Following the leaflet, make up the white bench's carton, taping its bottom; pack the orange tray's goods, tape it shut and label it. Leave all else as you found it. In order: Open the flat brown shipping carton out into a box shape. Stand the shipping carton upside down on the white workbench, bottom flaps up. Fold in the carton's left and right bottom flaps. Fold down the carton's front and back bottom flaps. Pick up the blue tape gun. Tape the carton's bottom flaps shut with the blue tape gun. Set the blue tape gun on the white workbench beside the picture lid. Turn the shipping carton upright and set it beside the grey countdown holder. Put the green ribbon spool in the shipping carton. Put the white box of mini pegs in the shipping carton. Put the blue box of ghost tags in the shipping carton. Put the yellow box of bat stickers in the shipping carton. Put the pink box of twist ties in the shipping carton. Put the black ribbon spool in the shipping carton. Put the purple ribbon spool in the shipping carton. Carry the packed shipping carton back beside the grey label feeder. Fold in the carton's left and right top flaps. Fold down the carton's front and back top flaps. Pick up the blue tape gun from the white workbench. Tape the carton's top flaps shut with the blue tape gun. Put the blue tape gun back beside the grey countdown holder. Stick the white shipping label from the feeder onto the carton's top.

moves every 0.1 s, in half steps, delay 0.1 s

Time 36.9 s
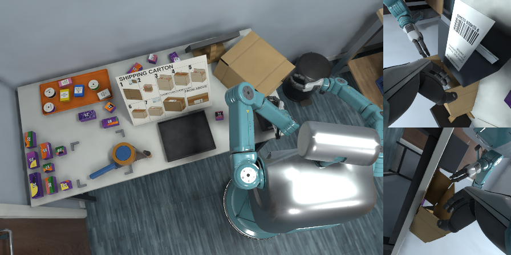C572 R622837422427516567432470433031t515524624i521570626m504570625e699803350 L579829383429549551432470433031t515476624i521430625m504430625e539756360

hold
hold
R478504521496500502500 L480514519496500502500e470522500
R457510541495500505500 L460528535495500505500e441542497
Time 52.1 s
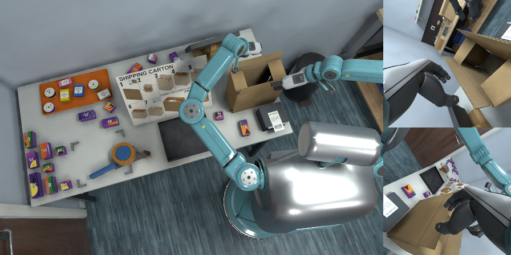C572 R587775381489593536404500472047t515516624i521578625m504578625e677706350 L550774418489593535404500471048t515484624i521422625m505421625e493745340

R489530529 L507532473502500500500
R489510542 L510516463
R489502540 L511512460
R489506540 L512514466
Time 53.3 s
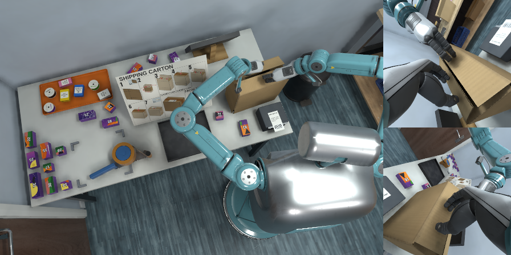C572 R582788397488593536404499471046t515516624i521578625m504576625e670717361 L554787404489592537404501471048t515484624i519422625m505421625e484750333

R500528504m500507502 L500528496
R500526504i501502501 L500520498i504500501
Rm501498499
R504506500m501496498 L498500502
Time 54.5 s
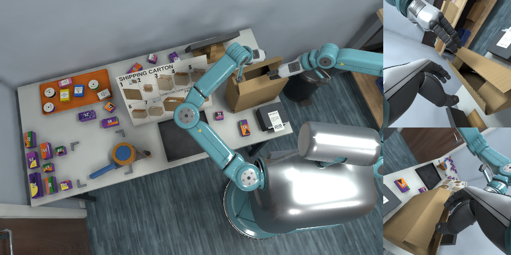C572 R583771393489593536404500471048t515516624i522579625m504579625e673711355 L553770408489593536404500471048t515484624i522422626m505421625e488743335

hold
Ri500499500
B500502501
B499510507
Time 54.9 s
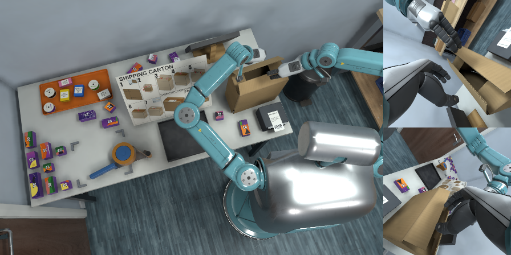C572 R583771393489593536404500471048t515516624i521578625m504579625e673710355 L553770408489593536404500471048t515484624i522422626m505421625e489743335

B497521514
B496533522
B495544529
B493552534
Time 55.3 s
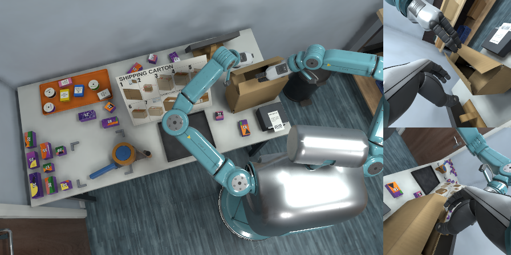C572 R566771389487593535406500466047t515516624i521578625m504579625e662711356 L536770402487593535406500466048t515484624i522422626m505421625e478743329

B492558537
B492561540
B491562541
B491561541
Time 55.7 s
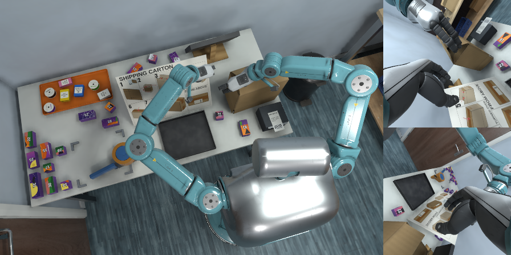C572 R527771376483593533410500455047t515516624i521578625m504579625e627710355 L496770386483593534410500455048t515484624i522422626m505421625e448743307

B492558538
B493553534
B494545529
B496535524
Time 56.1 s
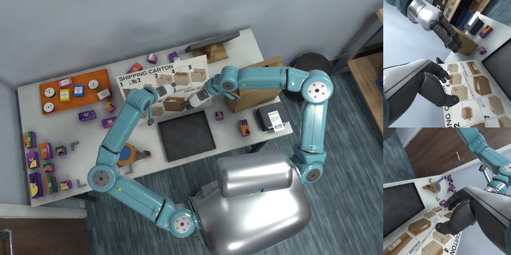C572 R491771359480593531416500446047t515516624i521578625m504579625e592710349 L459770366480593532416500446048t515484624i522422626m505421625e420743281

B497524517
B498512509
B500506504
B503510507
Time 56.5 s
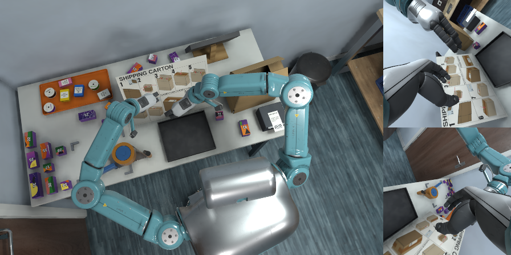C572 R479771352479593530419500442047t515516624i521578625m504579625e577710346 L446770357478593531419500442048t515484624i522422626m505421625e409743268

B506522514
B508534522
B509545529
B510553535
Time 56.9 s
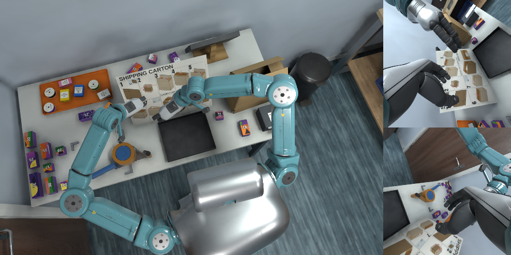C572 R463771347477593529422500438047t515516624i521578625m504579625e564711345 L430770350476593529422500438048t515484624i522422626m505421625e399743261

B511558539
B512561541
B512562541
B512560540
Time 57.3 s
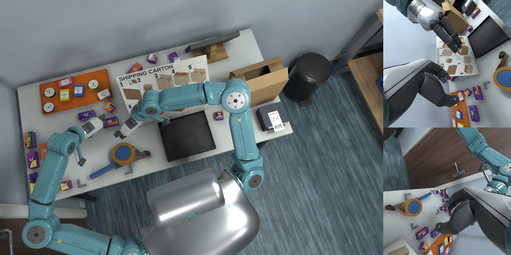C572 R425771329473593526430500429047t515516624i521578625m504579625e528710341 L392770328473593526430500429048t515484624i522422626m505421625e374743237

B511557538
B510551534
B508542529
B507532522
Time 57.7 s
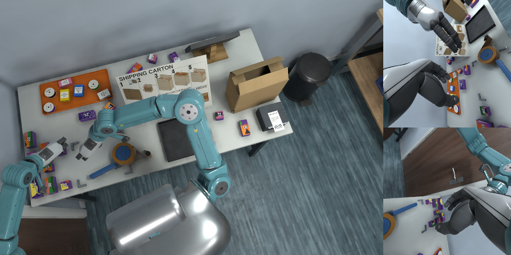C572 R393771309471593523438500421047t515516624i521578625m504579625e492710331 L360770304471593523438500421048t515484624i522422626m505421625e351743210

B505522515
B502510507
hold
hold
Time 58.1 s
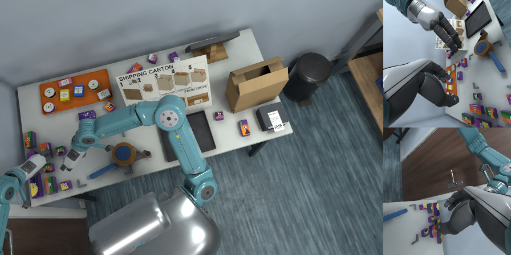C572 R382771301470593522441500419047t515516624i521578625m504579625e477710326 L349770295470593522441500419048t515484624i522422626m505421625e343743198

hold
hold
hold
hold
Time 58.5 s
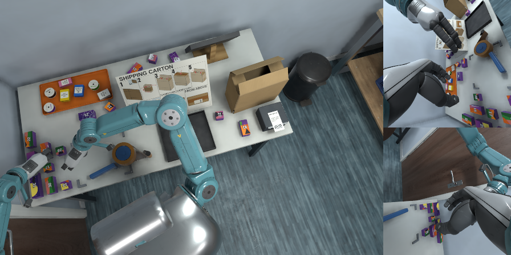C572 R383771302470593522441500419047t515516624i521578625m504579625e478710327 L350770296470593522441500419048t515484624i522422626m505421625e343743199

R506528501500486496500t500501500i500499500m500499500
R508556502499472490500t500503500i500498500
R509572505498466487500t501515498i500490499m500495499
R511574504498466487500t500502500i500499500m500499500
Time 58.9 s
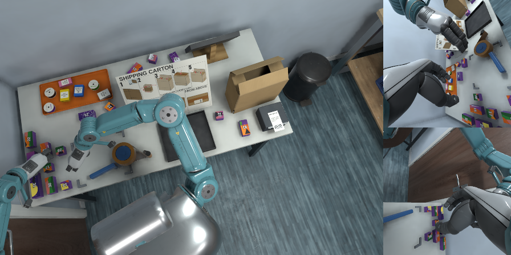C572 R384779302472594518452502412045t515517624i521577625m504578625e476715330 L350770296470593522441500419048t515484624i522422626m505421625e343743199

R512574503500466488500t501514498i500491499m500494499
R511574502500468488500t500494501i500503501m500500501
R510576503500468488500
R511576504498466487500
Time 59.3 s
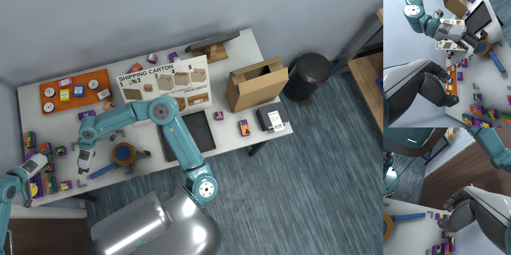C572 R387795302477597511476505403033t516525624i521572625m504574625e469728335 L350770296469593522441500419048t515484624i522422626m505421625e343743199

R512574503498466487500
R511572502500468488500
R510570503500468488500
R510568503500466488500
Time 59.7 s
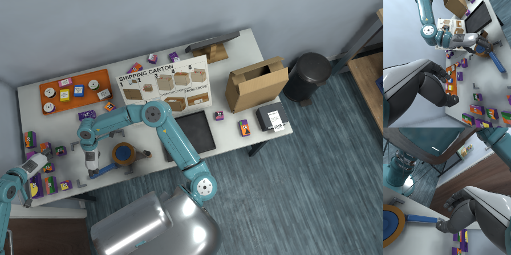C572 R390811303483598505501505400041t515519624i521575626m504575626e461741336 L350770296469593522441500419048t515484624i522422626m505421625e343743199

R508566502500466488500
R506562501500468488500
R506556501501468487500
R504552500501466487500
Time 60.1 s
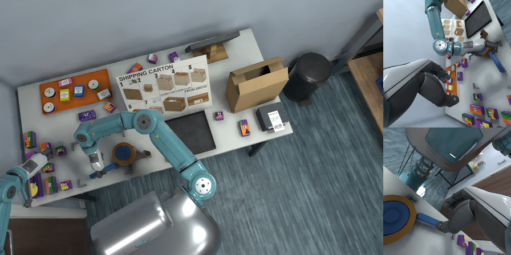C572 R392824303491600501526503403041t515519624i521575626m504575626e453752332 L350770296469593522441500419048t515484624i522422626m505421625e343743199

R502546501500466488500
R500538500499470490500
R500522500501482494500
hold
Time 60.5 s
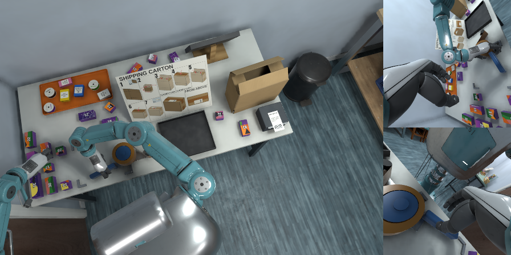C572 R392833303500600499547499412041t515519624i521575626m504575626e444762324 L350770296469593522441500419048t515484624i522422626m505421625e343743199

hold
R500500500500500500500
hold
hold
R499534502e496536495
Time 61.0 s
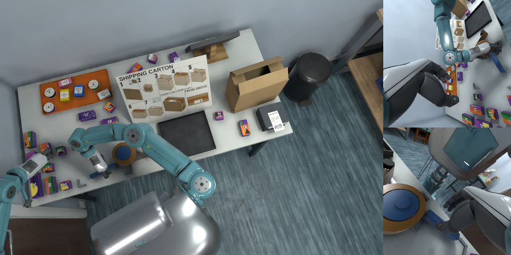C572 R392834303500600500548500413041t515519624i521575626m504575626e443763322 L350770296470593522441500419048t515484624i522422626m505421625e343743199

R498568503e496566486
R499572502e495566481
R500554500e497548485
R501536498e497534489
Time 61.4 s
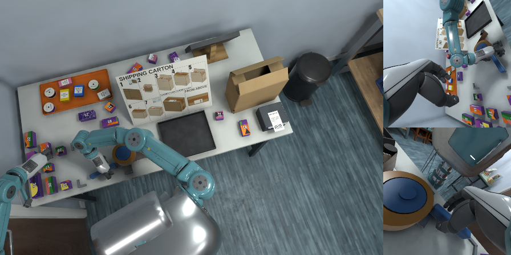C572 R392845304500600500548499412041t515519624i521575626m504575626e442773320 L350770296470593522441500419048t515484624i522422626m505421625e343743199

R500524500e498522492
hold
hold
R500500500
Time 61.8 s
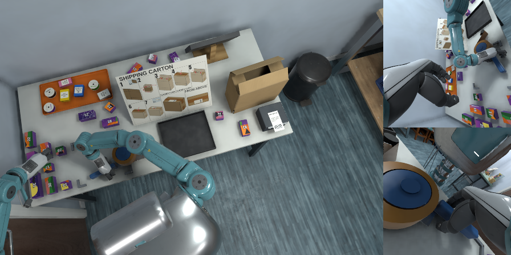C572 R392850304500600500548500413041t515519624i521575626m504575626e442778318 L350770296470593522441500419048t515484624i522422626m505421625e343743199

hold
Rt500503500i500496500m500497500
Rt500505500i500494500m500494500
Rt500505500i500494500
Rt500505500i500494500m500494500
Rt500504500i500494500m500494500
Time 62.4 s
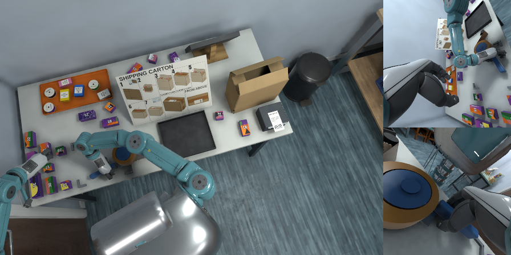C572 R392850304500600500548500412034t516522624i521571626m504571626e442778318 L350770296470593522441500419048t515484624i522422626m505421625e343743199

Rt500504500i500494500m500494500
Rt499504500i500494500m500494500
Rt499504500i500494500m500494500
Rt500504500i500494500m500494500
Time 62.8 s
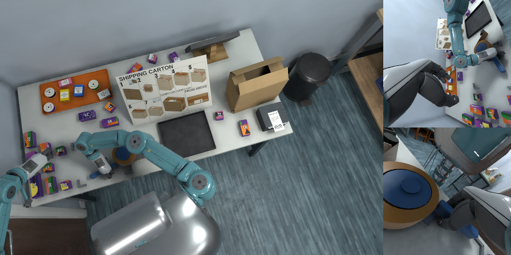C572 R392850304500600500548500412021t515527624i521563626m504564626e442778318 L350770296470593522441500419048t515484624i522422626m505421625e343743199

Rt500501499i500498499m500499499
Rt501516495i499489496m500495497
Rt503532487i499480491m500491495
Rt505541481i498473487m500487494
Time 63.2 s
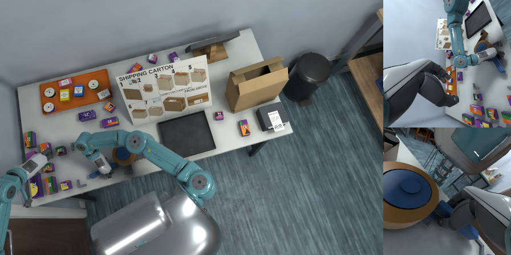C572 R392850304500600500548500412017t515528624i521560626m504561625e442778318 L350770296470593522441500419048t515484624i522422626m505421625e343743199

Rt505536482
Rt504524487i498480489m501493497
Ri497480490m501494498
Rt505522488
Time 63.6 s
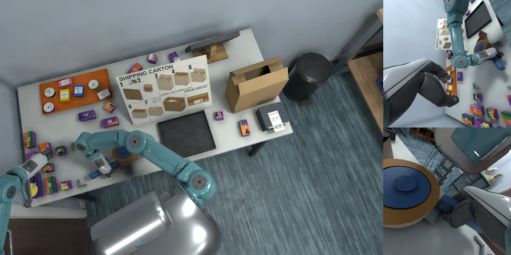C572 R392850304500600500548500412000t515547618i522552623m504551621e442778318 L350770296470593522441500419048t515484624i522422626m505421625e343743199

R500498500502500501500t505523487i498478489m500494497
R499498502510500511500t505524487m500494497
R498498503519500523500t505525486m500493497e537476552
R498496503524500530500i498477488
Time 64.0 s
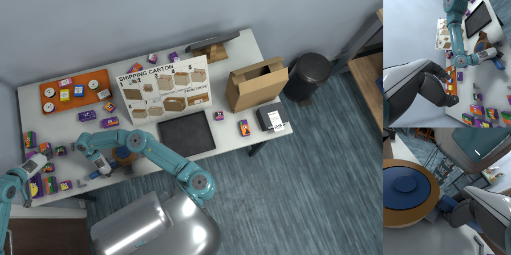C572 R392850304497600503548504412000t515546619i521552623m505549621e443776320 L350770296470593522441500419048t515484624i522422626m505421625e343743199

R496496502524502530500
R496496502525504529500t505525486i498476488m500493497
R496496502523504528500
R499496502520504526500t506526485m500492496
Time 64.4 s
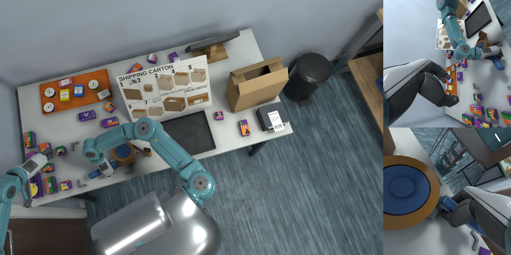C572 R390849305476595521543530415000t515547619i521552624m505549622e451770330 L350770296470593522441500419048t515484624i522422626m505421625e343743199

R500496500516504521500t506527484i498475487
R500498500509502512500m501492496
R500498500
Ri497474486
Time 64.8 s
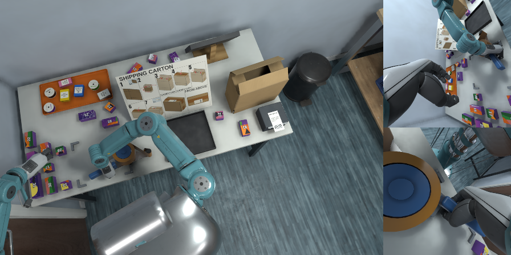C572 R389848306463587533535545418000t514548619i521551625m503547622e454765334 L350770296470593522441500419048t515484624i522422626m505421625e343743199

Rm501492496
R500498500501500503500t503512494i499488494m501496494
Rt497480502i499496497m501487489
Rt495473504m501483486
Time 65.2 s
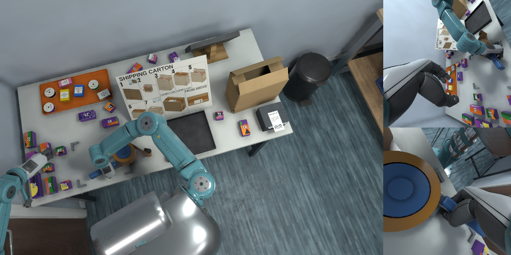C572 R389848306463587533535546418000t515548619i522551625m505547622e454765334 L350770296470593522441500419048t515484624i522422626m505421625e343743199

Rt494467504m500484486
R500500500t493472502m500487486
Rt495485500i500499499m500492489
Rt498495499i500499499m500491487
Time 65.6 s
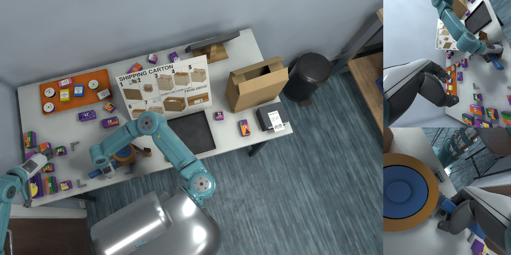C572 R389848306462587533535546418007t511517624i521548622m505531607e454765334 L350770296470593522441500419048t515484624i522422626m505421625e343743199

Rt500501500m501492486
Rt500503500m501493486
Rm501497489
Rt500503500m500501494
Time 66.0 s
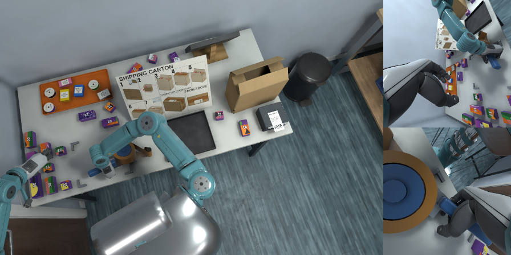C572 R389848306462587533535546418007t509513623i521547621m506522593e454765334 L350770296470593522441500419048t515484624i522422626m505421625e343743199

Rt501504500
Rt502504500
Ri499495496m500504498
Ri499493495m500503496
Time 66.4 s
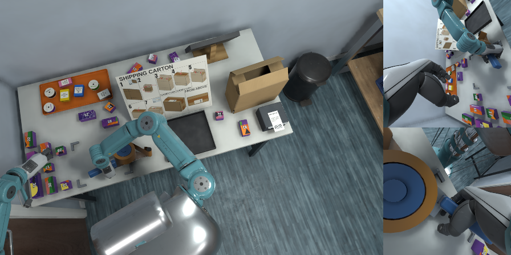C572 R389848306462587533535546418004t510516623i521547621m506524589e454765334 L350770296470593522441500419048t515484624i522422626m505421625e343743199

Rt501499500i499491494m499504497
Rt499498500i500493494m499502495
Ri499495494m499502494
Rt498498500i500497495m500500492
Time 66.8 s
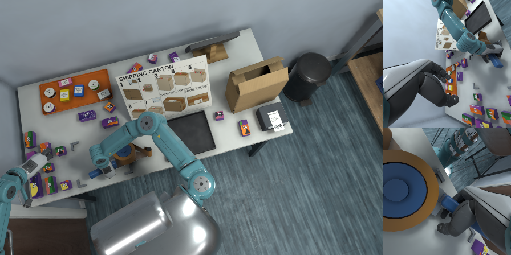C572 R389848306462587533535546418002t511516623i520537613m505529585e454765334 L350770296470593522441500419048t515484624i522422626m505421625e343743199

Ri499497495m500499490
Ri500497495m501499489
Ri500497494m501500489
Ri500498495m502502492
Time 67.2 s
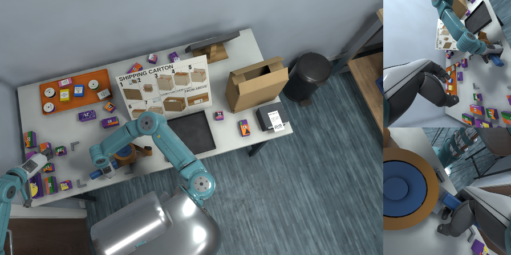C572 R389848306462587533535546418001t509515623i519533607m505529574e454765334 L350770296470593522441500419048t515484624i522422626m505421625e343743199

Ri500498494m501504495
Ri500499494m501506499
Ri499499494m499508501
Ri499499494m498508502
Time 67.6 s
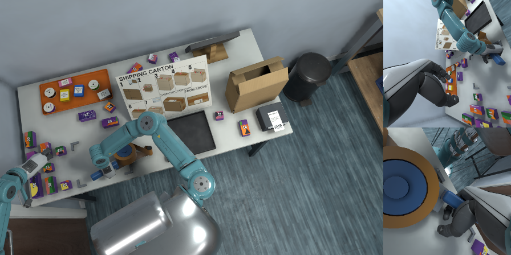C572 R389848306462587533535546418003t509514623i519531599m507533569e454765334 L350770296470593522441500419048t515484624i522422626m505421625e343743199

Ri498498493m498508501
R501500498494498494500i499497492m498506499
R501500498481494489500i499497491m499503495
R501500498474492485500i501497490
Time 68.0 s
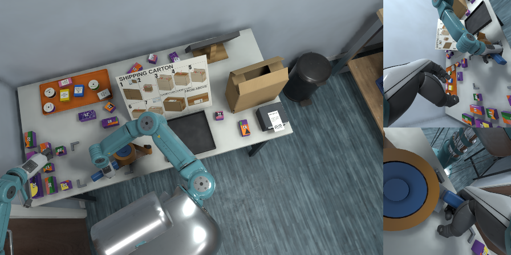C572 R390849305464589530536543417006t509514623i518530592m504540571e454765334 L350770296470593522441500419048t515484624i522422626m505421625e343743199

R501500498472494484500i502497491
R500500496471494485500t499501500i503498492
R502502497473494486500t495504498i503500493
R501502498481496489500i502501495
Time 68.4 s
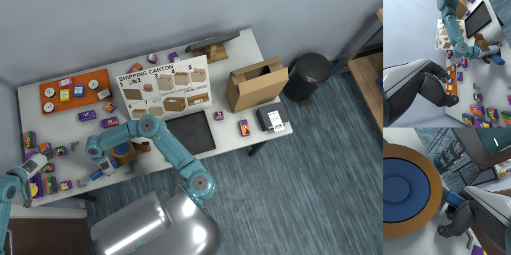C572 R390849304473596509544521413004t509514623i520528582m504538569e454772332 L350770296470593522441500419048t515484624i522422626m505421625e343743199

Ri501501498
R500500500t499503498i500501500
hold
Rt493500500i499501499m501501498
